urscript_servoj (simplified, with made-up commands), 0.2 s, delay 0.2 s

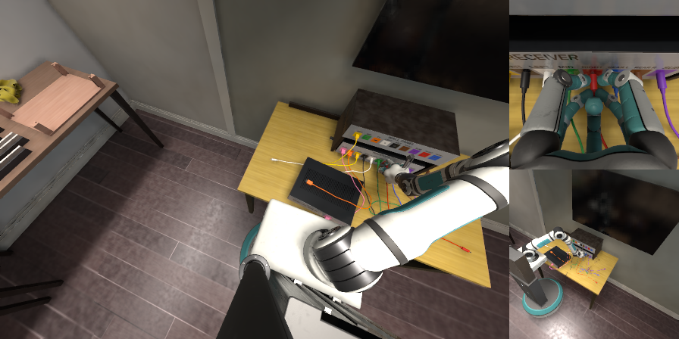R joints 39 55 104 120 32 -10, 624 -307 813, 71 1 -70, -56 -59 -58, 19, tips 0 -22 146, 21 -7 146, 4 8 143, 12 -17 93, -10 0 143. Torso joints 714. Base. Camera -4 207 1638, 39 16 -91, 37 -93 0
servoj([0.6764, 0.9573, 1.8159, 2.0959, 0.5529, -0.1734])
rq_move(225)
set_thumb([0.000, -0.022, 0.146])
set_index([0.021, -0.007, 0.146])
set_middle([0.004, 0.008, 0.143])
set_ring([0.012, -0.017, 0.093])
set_little([-0.010, 0.000, 0.143])
set_torso([0.714])
set_base([0.000, 0.000, 0.0000])

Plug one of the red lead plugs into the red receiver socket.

servoj([0.6615, 0.9566, 1.7939, 2.0917, 0.5433, -0.1511])
rq_move(227)
set_middle([-0.005, -0.005, 0.133])
set_ring([0.012, -0.017, 0.094])
set_little([0.005, 0.003, 0.133])
